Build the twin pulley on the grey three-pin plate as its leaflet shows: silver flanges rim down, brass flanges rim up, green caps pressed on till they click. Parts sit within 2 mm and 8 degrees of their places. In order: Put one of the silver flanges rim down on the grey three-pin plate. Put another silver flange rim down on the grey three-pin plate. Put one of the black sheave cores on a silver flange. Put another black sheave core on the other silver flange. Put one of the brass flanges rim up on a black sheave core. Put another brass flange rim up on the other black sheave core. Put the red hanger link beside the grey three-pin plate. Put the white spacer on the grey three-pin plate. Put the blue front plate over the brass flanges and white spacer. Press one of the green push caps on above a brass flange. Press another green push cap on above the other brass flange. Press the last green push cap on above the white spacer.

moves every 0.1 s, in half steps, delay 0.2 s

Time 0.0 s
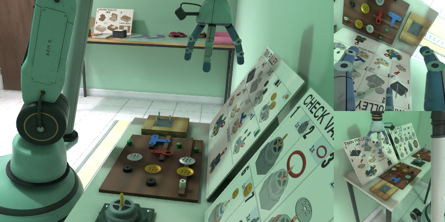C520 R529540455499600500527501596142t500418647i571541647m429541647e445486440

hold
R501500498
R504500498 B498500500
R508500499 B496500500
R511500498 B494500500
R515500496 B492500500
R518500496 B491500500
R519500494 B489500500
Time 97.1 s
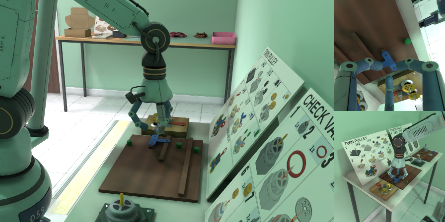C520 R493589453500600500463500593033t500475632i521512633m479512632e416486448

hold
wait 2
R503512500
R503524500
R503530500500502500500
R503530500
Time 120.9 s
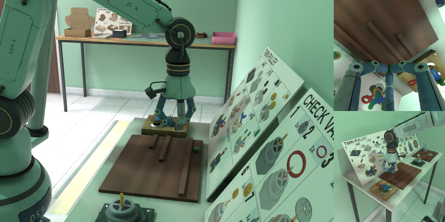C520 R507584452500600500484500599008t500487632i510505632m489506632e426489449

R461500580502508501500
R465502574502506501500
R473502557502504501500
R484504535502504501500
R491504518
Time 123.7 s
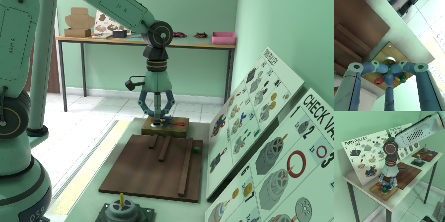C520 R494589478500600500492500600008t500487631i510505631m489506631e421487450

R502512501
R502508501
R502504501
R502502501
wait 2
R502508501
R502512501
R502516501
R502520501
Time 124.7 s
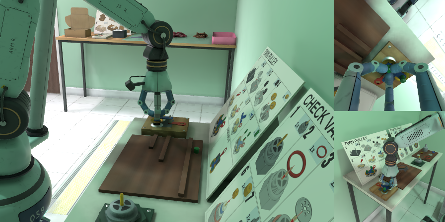C520 R494589478500600500492500600008t500487632i510505631m489506631e421487450

hold
hold
R502516501
R502510501
R502506501
R502502501
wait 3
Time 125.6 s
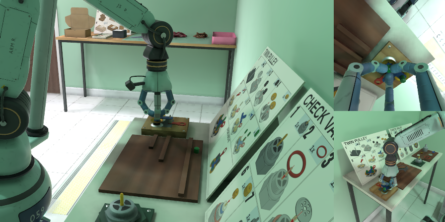C520 R494589478500600500492500600008t500487632i510505632m489506632e421487450

hold
Rt500507495i490494493m510494493
Rt500501499i498499499m502499499
R502504501t500498500i501501500m499501500
Rt500496500i503502500m497502500
Rt500494500i506504500m494503500
Rt500494501i507505501m494503501
Rt500497501i505503501m497502501
Ri502501501
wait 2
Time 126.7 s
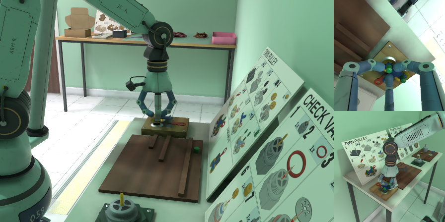C520 R494589478500600500492500600023t500480632i517510632m483509632e422487451

R500498500
R500494500
R501486498
R502474497
R508468486500498500500
R525474463500496500500
R543484442500492500500
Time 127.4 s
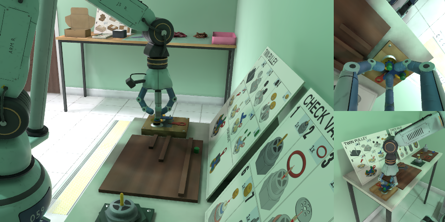C520 R494586478500600500492500600023t500480633i517510632m483510632e420487450

R552494429499490502500
R554498423497490500500
R554500423498488499500
R554500423498488499500
R556502424498488499500
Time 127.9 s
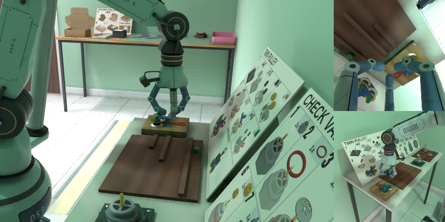C520 R505582463499600500485500599023t500480633i517510632m483510632e425488450

R552506429498488499500
R542518439498490499500
R530526455498492499500
R517528477
R505522494498498499500
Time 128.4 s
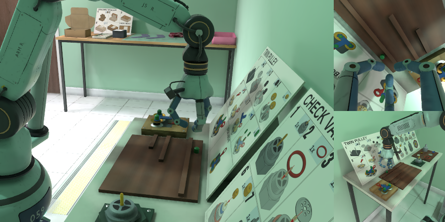C520 R519584443499600501474499597023t500480633i517510632m483510632e437493447

hold
hold
hold
hold
hold
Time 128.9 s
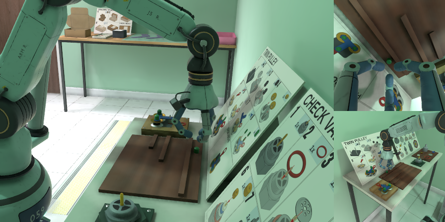C520 R521588440500600500472500596023t500480633i517510632m483510632e440495446

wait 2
R500512500
R500524500
R501530498
R501530498
R498526499
R500518500
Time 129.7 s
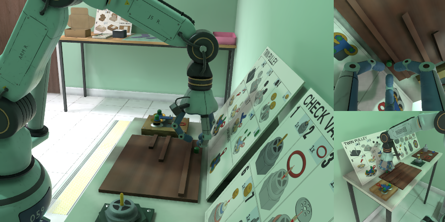C520 R521592440500600500472500596023t500480633i517510632m483510632e441496446

hold
hold
hold
Rt500506500i496498500m504497500
hold
Rt500505500i496498500m504497500
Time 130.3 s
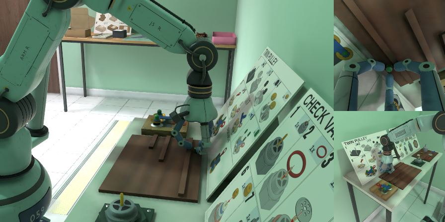C520 R521596440500600500472500596023t500480633i517510632m483510632e442497446

Rt500504500i496498500m504498500
Rt500504500i496498500m504498500
Rt500504500i496497500m504498500
Rt500505500i496497500m504498500
Rt500503497i495497496m505497496
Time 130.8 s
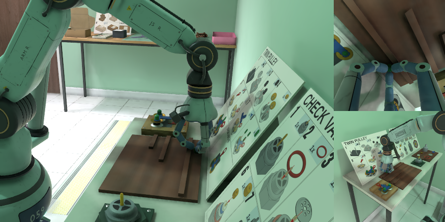C520 R521596440500600500472500596009t500488633i511507633m489506633e442497446

hold
Rt500503496
Rt500504497i494497496m506497496
Rt500505497i494497495m507497495
Ri493496495m507496495
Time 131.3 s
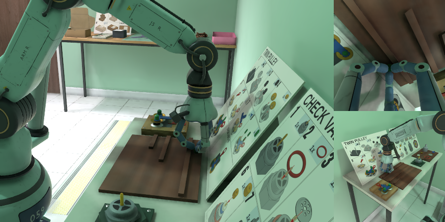C520 R521596440500600500472500596008t500488633i511506633m489506633e442497446

R500496500t500506496i492496494m508496494
R500490500
R499474502t500507495i491495493m509495493
R499456502i490495492m510494492
R493446517
R482446544t500508494i489494491m512494491
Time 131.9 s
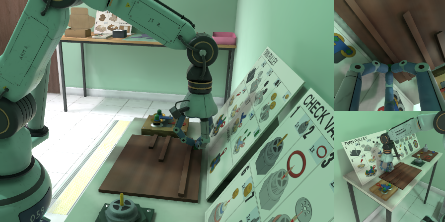C520 R521592440500600500472500596008t500489633i511506633m490506633e441496446

R474458573500504500500
R467480592t500509493i487493490m513493489
R461496600502504501500
R461500600502506501500t500510493i486492489m514492488
R462500599502506501500
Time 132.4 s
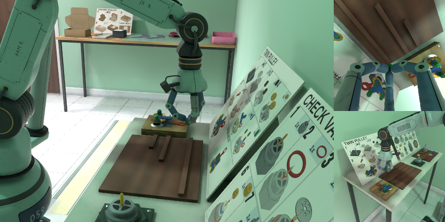C520 R515582457501600499474501597008t500489633i511506633m489506633e433491449

R467500592502504501500t500511492i485491488m516491487
R473502574
R482504549502502501500t500512491i484491487m517491486
R491504526t500513491i483491486m517490485
R497502510
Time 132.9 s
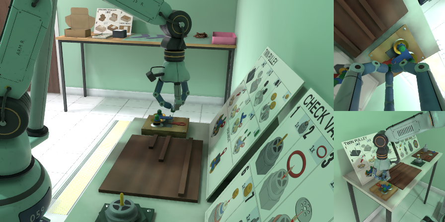C520 R506582480500600499478501597008t500489633i511506633m490506633e429490453

R499500502503500500500
hold
hold
hold
hold
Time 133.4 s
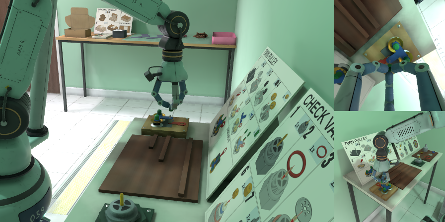C520 R505582483500600500478500598008t500489633i511506633m489506633e429489453

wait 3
R498506499
R498512496
R498514496
R498512499
R499512502
R500512500
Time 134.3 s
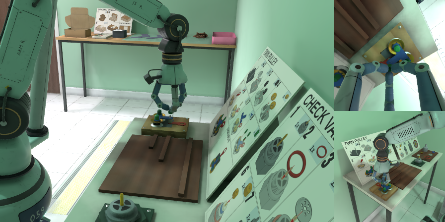C520 R505585482500600500478500598008t500489633i511506633m489506633e429490453

R500512500
R500512500t500513490m518490484
R500510500
R500510500
R500514500
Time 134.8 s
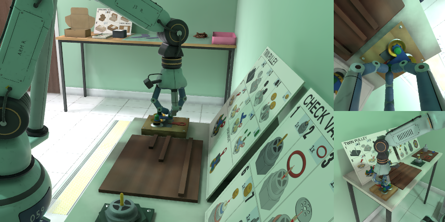C520 R505588482500600500478500598008t500489633i511506633m490506633e430490454

R500518500
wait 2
R502512501
R500508500
R500504500
R500502500
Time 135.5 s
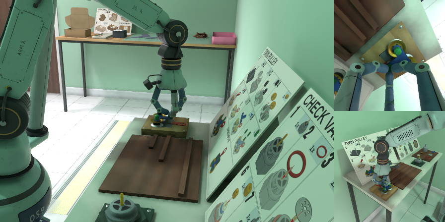C520 R505588482501600501478500598008t500489632i511507632m490506633e430490454

hold
hold
R502506501
R502510501
R500516500
R500520500
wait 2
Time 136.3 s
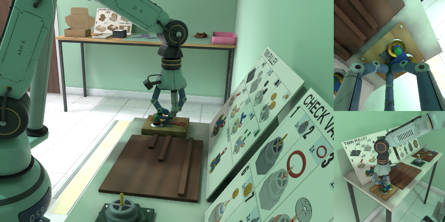C520 R505588482501600501478500598008t500489632i511507632m489506632e430490454

R502514501
R502510501
R500504500
R500500500
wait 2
Rt500512491m517490486
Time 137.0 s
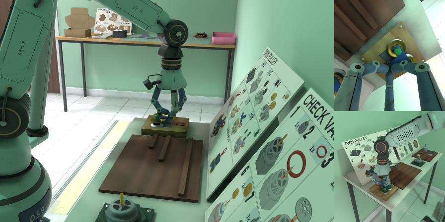C520 R505588482500600500478500598008t500489632i511507632m489506633e430490454

Rt500506496i491495494m509495494
R502502501t500499500i500500501m500500501
Rt500497500i502501500m498501500
Rt500495500i504503500m496503500
Rt500488501i511507500m489506500
Rt500483501i516509500m485508500
Ri511506500
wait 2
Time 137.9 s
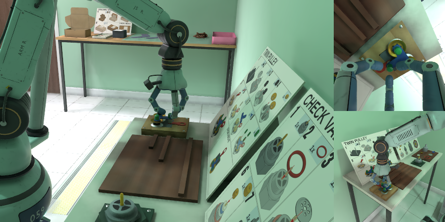C520 R505588482500600500478500598037t500473633i523514633m478513633e430490454

Rt500500499
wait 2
R498496499
R498492499
R499482502
R500468503
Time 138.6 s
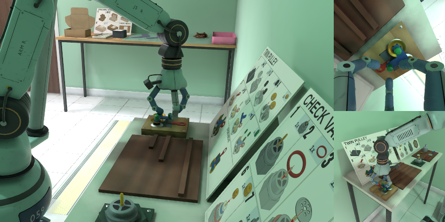C520 R505588482500600500478500598045t500470633i526516633m473515633e430490454

R492452507
R483442517
R480450520
R483466517
R489484512
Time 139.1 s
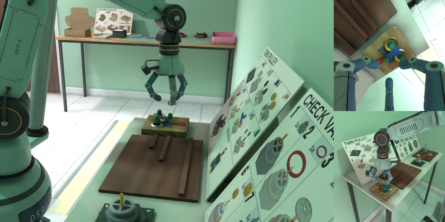C520 R502577485501600500478500598045t500470633i526516633m473515633e426488453

hold
R500500500
hold
hold
hold
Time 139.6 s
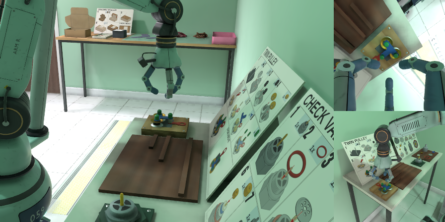C520 R500573487500600500478500598045t500470633i526516633m473515633e423488452

hold
hold
hold
hold
hold
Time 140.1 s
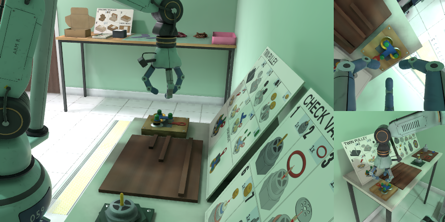C520 R500573486500600500478500598045t500470633i526516633m473515633e424488452

hold
hold
hold
hold
hold
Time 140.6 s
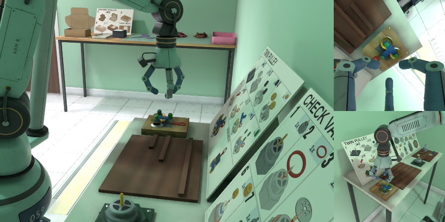C520 R500573486500600500478500598045t500470633i526516633m473515633e424488452

done
